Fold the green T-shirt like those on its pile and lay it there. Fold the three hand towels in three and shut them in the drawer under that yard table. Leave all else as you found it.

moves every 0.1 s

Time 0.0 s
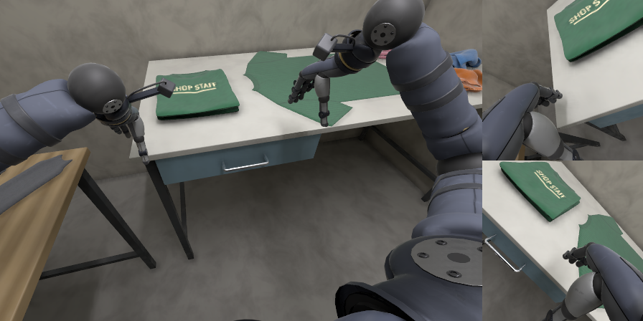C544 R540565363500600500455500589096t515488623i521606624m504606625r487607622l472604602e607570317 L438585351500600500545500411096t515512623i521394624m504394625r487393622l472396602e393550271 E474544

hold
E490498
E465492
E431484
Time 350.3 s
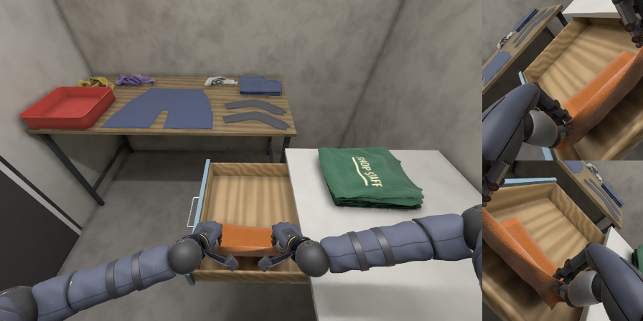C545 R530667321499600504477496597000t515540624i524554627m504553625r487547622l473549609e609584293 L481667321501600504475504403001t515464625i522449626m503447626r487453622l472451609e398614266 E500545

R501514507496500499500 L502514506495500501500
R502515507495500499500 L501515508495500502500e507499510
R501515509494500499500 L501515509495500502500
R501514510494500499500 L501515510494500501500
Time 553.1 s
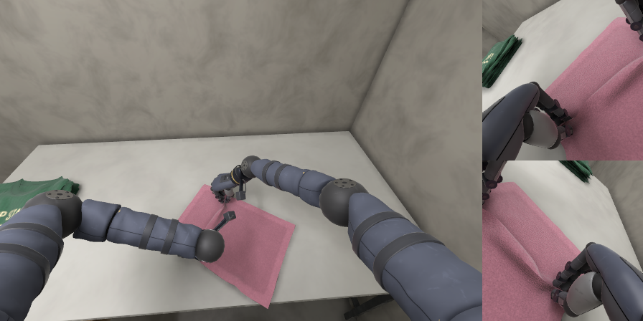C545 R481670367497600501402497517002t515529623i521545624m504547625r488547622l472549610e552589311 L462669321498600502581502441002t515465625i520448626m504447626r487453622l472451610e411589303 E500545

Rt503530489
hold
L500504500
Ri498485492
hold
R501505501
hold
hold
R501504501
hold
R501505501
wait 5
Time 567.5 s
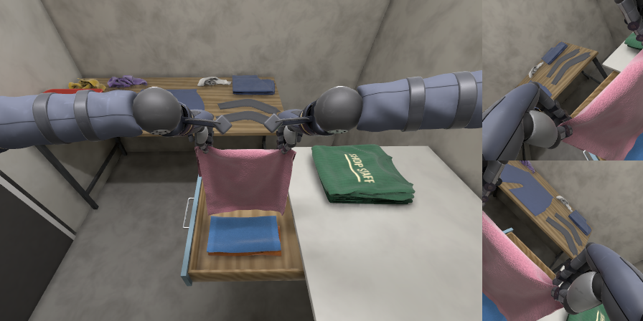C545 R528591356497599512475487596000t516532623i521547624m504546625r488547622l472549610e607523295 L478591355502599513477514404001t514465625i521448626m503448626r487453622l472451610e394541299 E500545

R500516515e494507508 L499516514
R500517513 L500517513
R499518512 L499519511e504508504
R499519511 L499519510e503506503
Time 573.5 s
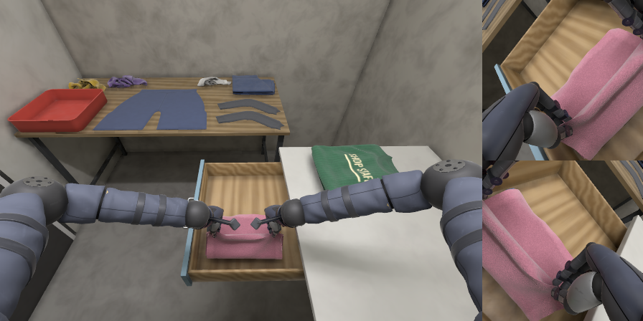C545 R528675338507598479472522593000t516532623i521547624m504546625r488547622l472549610e594572308 L478674337495598479476479405001t514465625i521449626m503448626r487453622l472451610e407580303 E500545

R500510516494499498500e486504506 L500510516494501502500
R500509516494499498500e489508503 L500510516494501502500
R500510515494499498500 L500510516494501502500
R500509516494499498500 L500509516494501502500
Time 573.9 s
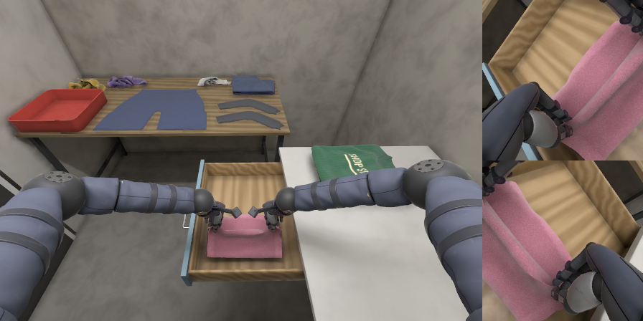C545 R528679345510595470471532590000t516532624i521547624m504546625r488547622l472549610e588574310 L478679344491595470475469408001t514465625i521449626m503448625r487453622l472451610e414580307 E500545

R500509517494499498500 L500508516494501502500
R499508517494499498500 L500508517494501501500
R499506517495499499500 L499507517494501501500
R500505517496499499500 L500505517495501501500
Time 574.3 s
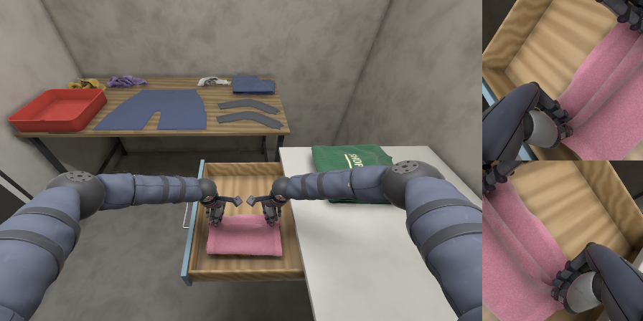C545 R528682352513592462471540587000t516532624i521547624m504546625r488547622l472549610e580577312 L478682351489592461475460412001t514465625i521449626m503448625r487453622l472451610e422582309 E500545

R500505517497499499500 L501504517497501501500
R500504516497499499500 L500504516497501501500
R500503514497499499500 L499504514497501501500
R500502511498499499500 L499503511
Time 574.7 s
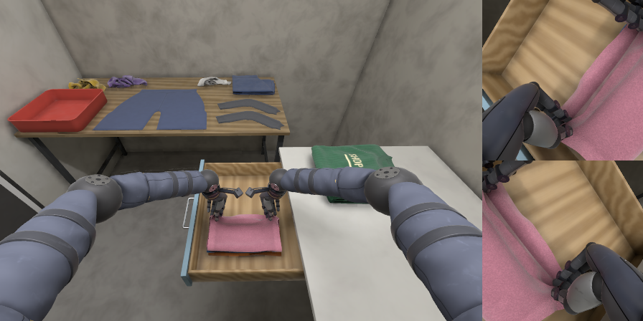C545 R527684358515589458470545584000t516532624i521547624m504546625r488547622l472549610e574581312 L478684357488589457474455414001t514465625i521449626m503448625r487453622l472451610e429586309 E500545

R500501508499499499500 L500501508499500501500
R500500504
L500500501
hold
hold
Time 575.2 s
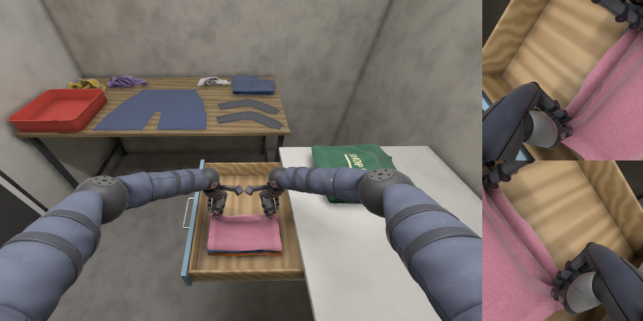C545 R527684360515589457470545584000t516532624i521547624m504546625r488547622l472549610e571583312 L478684359487589457474455415001t514465625i521449626m503448625r487453622l472451610e431587309 E500545

R500500502499500499500 L500500501499501501500
R500501504497499499500 L500501503498502501500
R500501504497498499500 L499501504497502501500
R500501504497498499500 L499501504497502501500
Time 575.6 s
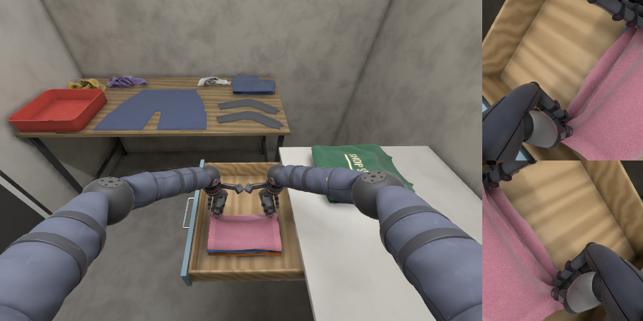C545 R527684361517587454469549582000t516532624i521547624m504546625r488547622l472549610e568584312 L478684360485587454473451417001t514465625i521449626m503448625r487453622l472451610e434588309 E500545

R500501505497498499500 L500501504497502501500
R500501504498499499500 L500501503497502501500
R501501502499499499500 L500500502
hold
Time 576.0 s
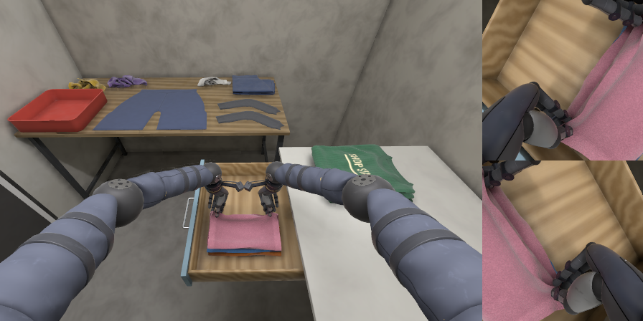C545 R527685363519586452468552580000t516532624i521547624m504546625r488547622l472549610e564587311 L478684361483586451471449419001t514465625i521449626m503448625r487453622l472451610e439589309 E500545

hold
L499500500
Rt502527489i498485492 Lt505466484r500499500
R501498500t501517494i499496498m500503499r499508501l498507501 Lt503478491i500506497m501500498r499491501l498492501
R501497501t499496500i501521503m500521502r499523502l497520502 L499499501t501503499i501485502m500486501r498476503l498477502
Rt499480501i500533501m500531502r499532501l500533500 L498498501t500522500i500475500m500474501r499469501l500469500
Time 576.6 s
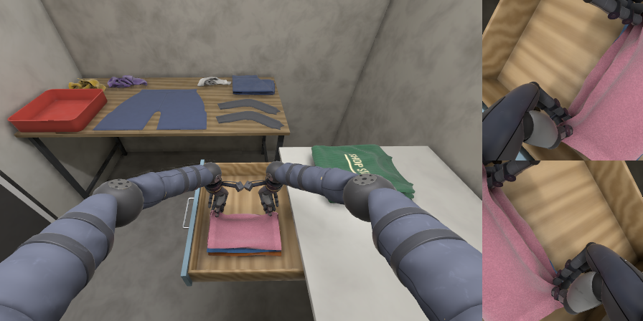C545 R528684363519586452469551580003t516534623i521551625m504552625r487556623l470557611e564586312 L478684361483586452472449419004t515464624i521445627m504444625r486444623l470442611e439589309 E500545

R500498500t499474502i500532500m501531500r500523499 L499498500t500528500i499472498m500478500r501478499
R499498500t500482501i499517499m501518499r501510498 L500498500t500522500r502490498
R500498500i500507499m500508499r501506498l502506498 L500498500t500508499i500491499m500491499r501493498l502494499
R500498500 L500498500m500495500l501496499
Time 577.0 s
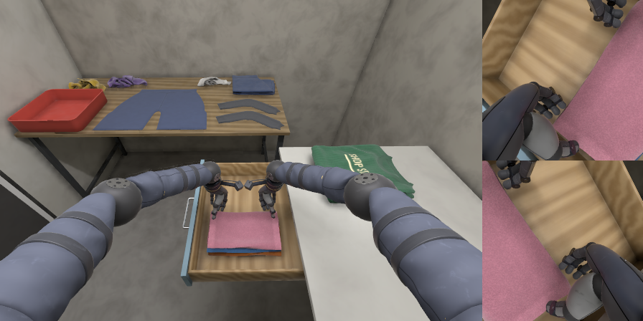C545 R528683363519586452468551580055t515511625i521581626m504582625r487579622l472583610e565586312 L477684362483586452472449419055t515489624i521418625m504421625r487421622l472418610e438588309 E500545

R500498500i500501500 L500498500
R499498500 L500498501
R500498500t500501500 L500498501
R501498500 L500498500
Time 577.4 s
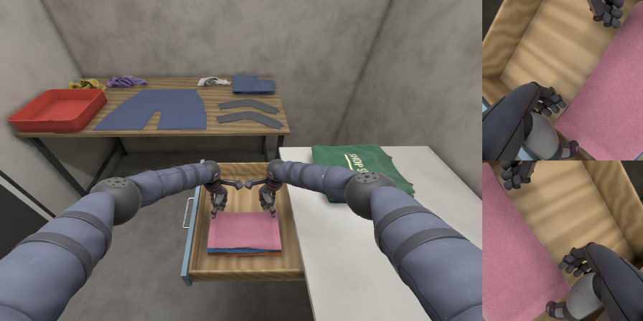C545 R528682363519586452468551580057t515511625i521582626m504582625r487582621l472585609e565585312 L477683362483586452472449419056t515489624i521417625m504418625r487417621l472415609e438588310 E500545

R501498500 L500498500
R500498500 L499498500
R500498501 L499498501
R500498501 L499498501
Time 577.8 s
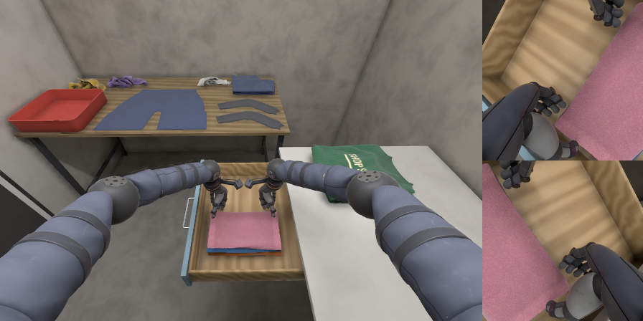C545 R528682363519586452468551580056t515512624i521582626m504582625r487582621l472585609e566584312 L477682362483586452472449419056t515489624i521417625m504418625r487417621l472415609e437587310 E500545

R500498500 L500498500
R501498500 L500498500
R501498500 L500498500
hold
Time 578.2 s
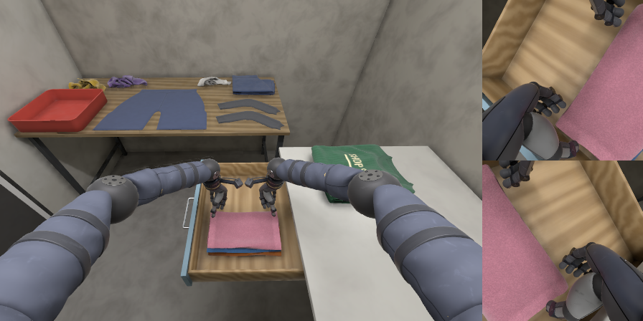C545 R528681363519586452468551580056t515512624i521582626m504582625r487582621l472585609e566584312 L477681362483586452472449419056t515489624i521417625m504418625r487417621l472415609e436587310 E500545

hold
hold
R500494500e504492503 L500494500e497492502
R500487500501501501500e510486504 L500487500502501500500
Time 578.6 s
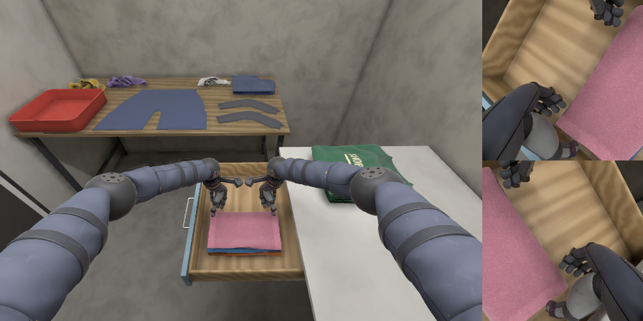C545 R528679363519586453469551580056t515512624i521582626m504582625r487582621l472585609e567582313 L477679362483586452471449419056t515489624i521417625m504418625r487417621l472415609e436585310 E500545

R500480500503501502500e517481504 L499479500503501499500
R500475499504500502500 L498474499504501499500
R501470498505501502500 L497470498506503498500
R501468496507502502500 L496468496508504496500
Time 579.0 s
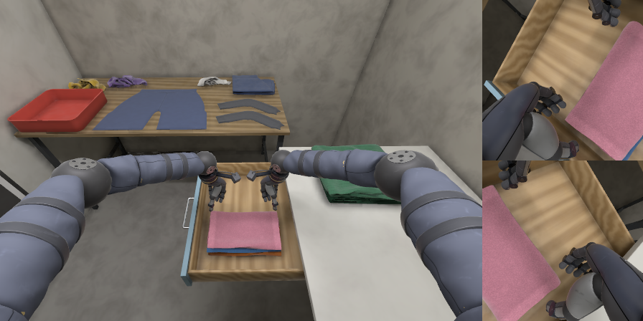C545 R528667363516590459468544584056t515512624i521582626m504582625r487582621l472585609e576573314 L476667362483590460467457416056t515489624i521417625m504418625r487417621l472415609e426577312 E500545

R502469493508503503500 L492468492510505495500
R503470488508504503500 L489470487511506494500
R504471484508504503500e526472494 L486472483511506494500e458479486
R504472482508503503500 L484474480511506494500e457481481
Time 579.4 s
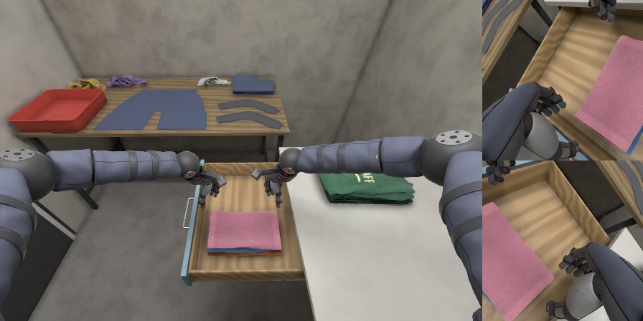C545 R530654358510595470471531591056t515512624i521582626m504582625r487582621l472585609e588560312 L471654357489597478457475413056t515489624i521417625m504418625r487417621l472415609e407567307 E500545

R505474481508503503500 L484480479512506494500e460488478
R506475480508504503500 L484486480512506493500
R508474480507505502500 L483492481510507493500
R510475480506505501500 L483498481509508493500
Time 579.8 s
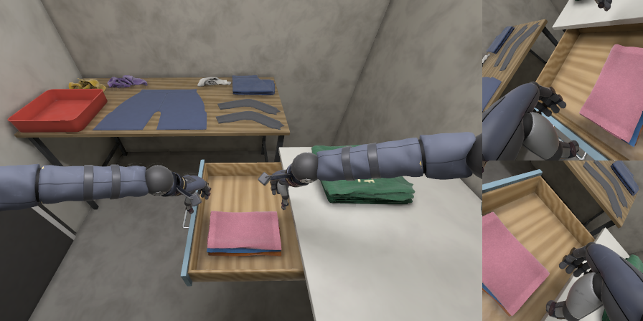C545 R533643350504598482476519595056t515512624i521582626m504582625r487582621l472585609e600553307 L463649349497600496447495416056t515489624i521417625m504418625r487417621l472415609e390564296 E500545

R513476480506505501500 L483501483508509492500
R516477480505505501500 L483502483508508492500
R519478481505505501500 L483501484507508493500
R521480481505505500500e524491478 L484501485507508493500
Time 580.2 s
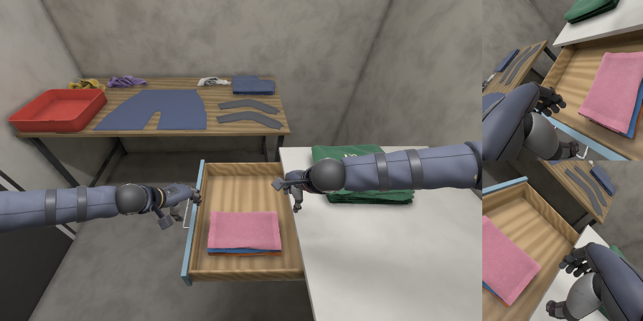C545 R540633342502600491484509598056t515512624i521582626m504582625r487582621l472585609e612549298 L457649342509599508436512424056t515489624i521417625m504418625r487417621l472415609e379566283 E500545

R523482481505505500500e524491476 L485502486507507493500
R524483482504505500500 L485503486507507493500
R525484482504504501500 L485503487507507494500
R526486482504504501500 L485504487506506494500
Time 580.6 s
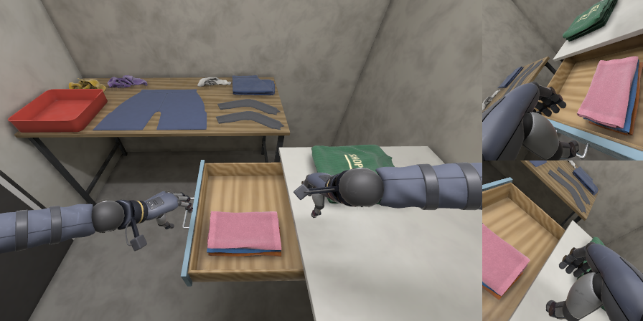C545 R551625334500600498491502600056t515512625i521582626m504582625r487582621l472585609e623547286 L450651336520596517431526433056t515489624i521417625m504418625r487417621l472415609e372568271 E500545

R527486482504504500500 L486504488506506494500
R527488483504504500500 L486505489506506494500
R525490484504503500500 L487505490506506495500
R522491486503503500500 L489504491505505495500
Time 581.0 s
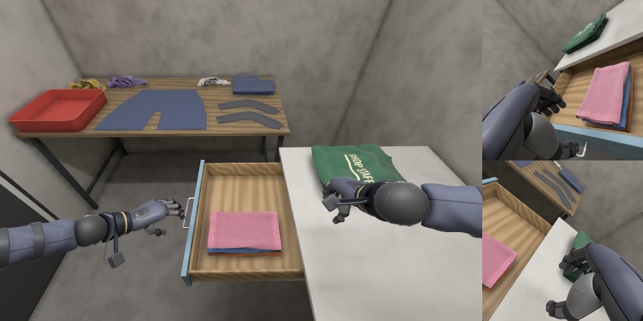C545 R562620327500600505496495600056t515512624i521582626m504582625r487582621l472585609e633549269 L445653331530592524428538442056t515489624i521417625m504418625r487417621l472415609e369569263 E500545

R517494489502503500500 L491503493503504496500
R513496493502502500500 L494503495502503498500
R507498497
hold
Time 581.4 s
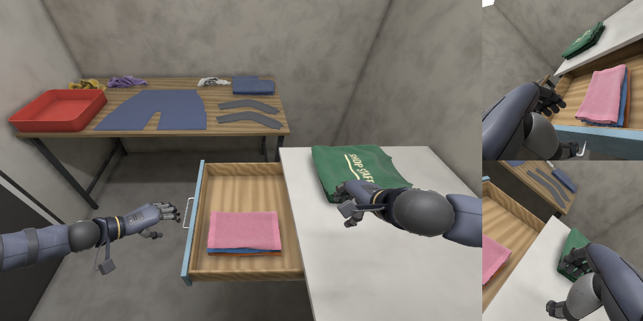C545 R567618324500600507499493600056t515512625i521582626m504582625r487582621l472585609e637551259 L443653330533591525427542446056t515489624i521417625m504418625r487417621l472415609e368570260 E500545

L500500500500500500500
hold
L500501500t500494500i500504500m500504500r500504500l500505500
L498504500501501499500i500505500m500505500r500505500l500506500
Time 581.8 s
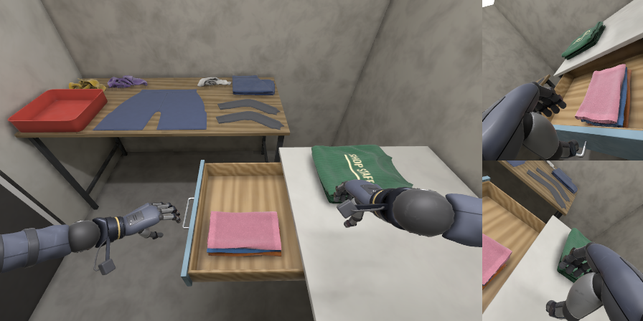C545 R567618324500600507499493600056t515512625i521582626m504582625r487582621l472585609e637551259 L443654330534591525427542446052t515486624i521419625m504420625r487419621l472418609e368570260 E500545

L496507499501501498500t500494500i500505500m500505500r500505500l500506500
R500500500 L493511499501502497500t500496500i500505500m500505500r500505500l500506500
L491514499502503496500t500496500i500505500m500505500r500505500l500506500
L491518499503503496500i500505500m500505500r500505500l500506500
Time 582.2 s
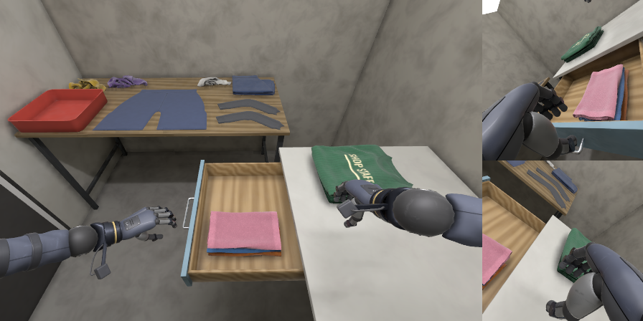C545 R567618324500600507499493600056t515512624i521582626m504582625r487582621l472585609e637551259 L440659329539588526427547450040t515481624i521426625m504426625r487425621l472426609e369573261 E500545

L491520499503504496500t500497500i500505500m500505500r500505500l500505500
L491522499503504496500t500497500i500505500m500505500r500504500l500506500
L493522499503504495500t500496500i500505500m500505500r500504500l500505500
L495522499503504495500t500496500i500505500m500505500r500504500l500505500
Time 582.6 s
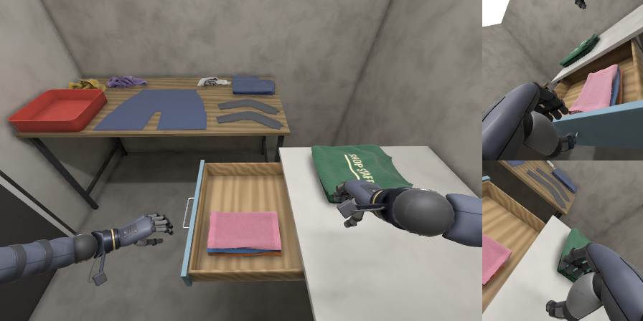C545 R567618324500600507499493600056t515512625i521582626m504582625r487582621l472585609e637551259 L437668329547584528428555457030t515477624i521432625m504433625r487431621l472432609e372580264 E500545

L497522500503504495500t500496500i500505500m500505500r500504500l500505500
L499523500502503496500t500496500i500505500m500506500r500504500l500505500
L500523500501502497500t500496500i500505500m500506500r500504500l501505500
L501523500501501498500t500496500i500505500m500506500r500504500l501505500
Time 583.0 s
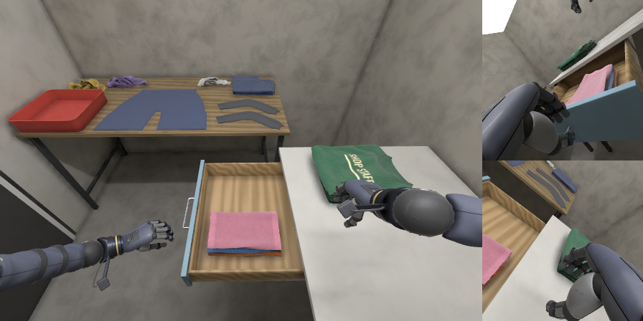C545 R567618324500600507499493600056t515512624i521582626m504582625r487582621l472585609e637551259 L436678329553580528430560462019t515473624i521438626m504440626r487436621l472438609e378589267 E500545

L502522500502501498500t500496500i500505500m500506500r500504500l500505500
L502522500502502498500t500496500i500505500m500506500r500504500l500505500
L503522500501502497500t500496500i500506500m500506500r500504500l500505500
L508520500501501498500t500495500i500506500m500505500r500504500l500505500
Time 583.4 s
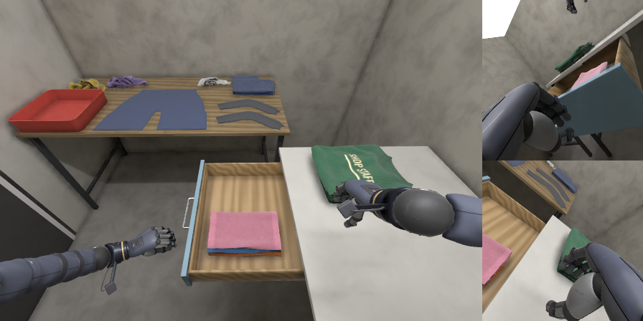C545 R567618324500600507499493600056t515512625i521582626m504582625r487582621l472585609e637551259 L438688329557577528431564465007t515468624i521444626m504447626r487441621l472445609e386599270 E500545

L512517500501501499500t500495500i500506500r500504500l500503500
L514512500t500495500r500504500
L515508500t500495500r500505500
L513504501t499495500r500505500
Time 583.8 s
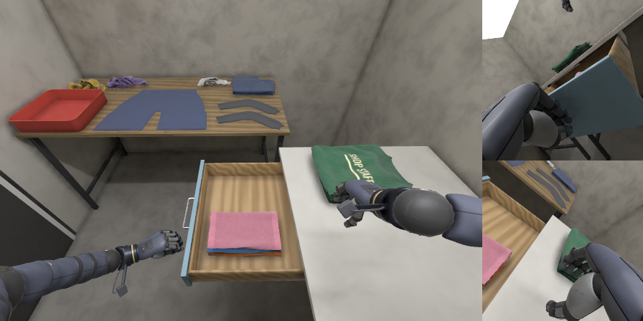C545 R567618324500600507499493600056t515512625i521582626m504582625r487582621l472585609e637551259 L444693329558576528431565466000t516462624i521449626m504449626r487446621l472447609e391605272 E500545

L510502500t499495500
L506501500t500497500i500501500
Lt501492497i500505498m500503499
Lt502486494i499509496m501504497
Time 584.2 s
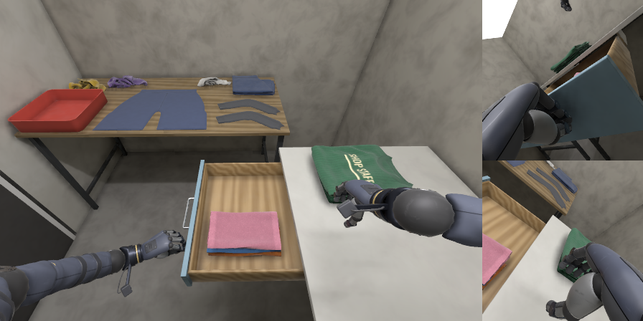C545 R567618324500600507499493600056t515512625i521582626m504582625r487582621l472585609e637551259 L446693329558576529431565466000t515459624i521450625m504450625r487449621l472447609e392605272 E500545

Lt502485494m501504498
Lt502489496i499505498m500502499
Lt501497499i500500499m500499500
L501499500t501498499i501500500
L503499500
L506499500
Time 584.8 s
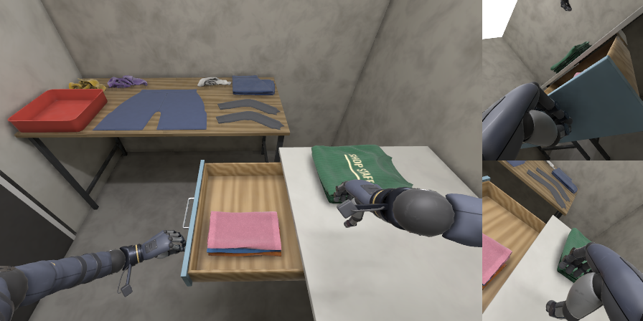C545 R567618324500600507499493600056t515512624i521582626m504582625r487582621l472585609e637551259 L447693329558577529431564466000t514460624i521452625m504450624r487449621l472447609e392605272 E500545

L508499500i500499500
L510500500e500499504
L511500500
L515500500
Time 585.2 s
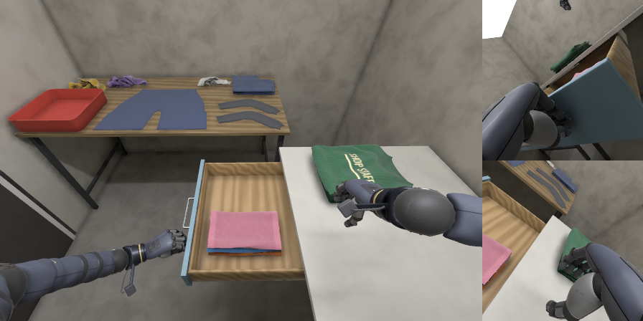C545 R567618324500600507499493600056t515512624i521582626m504582625r487582621l472585609e637551259 L450692329557577529431564466000t513462624i521455624m504452624r487449621l472447609e392604273 E500545

L520501499t501495498i501495501
L525501499
L527501499
L528501499i501493502
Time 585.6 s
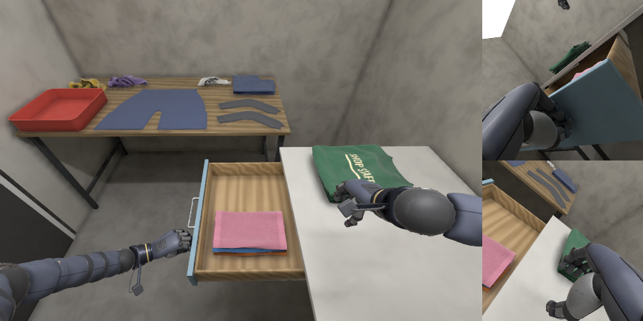C545 R567618324500600507499493600056t515512624i521582626m504582625r487582621l472585609e637551259 L456692330557577529431564466000t513464624i521456623m505453623r487449621l472447609e393605273 E500545

L530501499t501495499
L532501499
L532501499t501495498i502493502
L532501499
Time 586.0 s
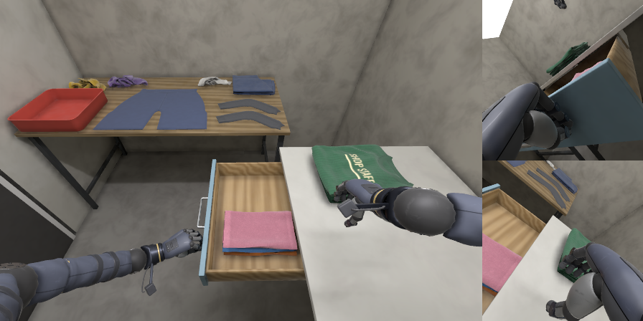C545 R567618324500600507499493600056t515512624i521582626m504582625r487582621l472585609e638551259 L465692330557577529431564466000t513464624i521456623m505454623r487449621l472447609e396607274 E500545

L532501499i502492502
L532501498i502492502
L532501498t501495499i502492502
L532501498i502492502
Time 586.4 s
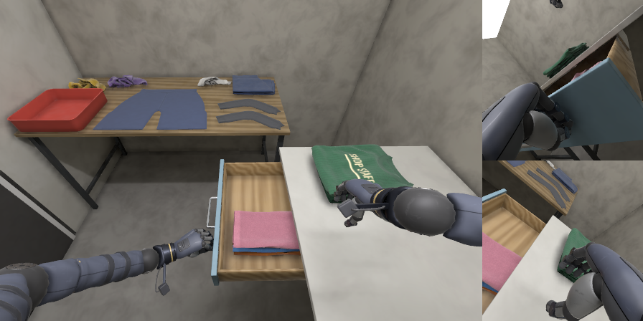C545 R567618324500600507499493600056t515512625i521582626m504582625r487582621l472585609e637551259 L475692330557577529431564466000t513464624i521457623m505454623r487449621l472447609e399609275 E500545

L532501498
L532501498i502491502
L532501498i502491502e515506506
L532501498i502491502
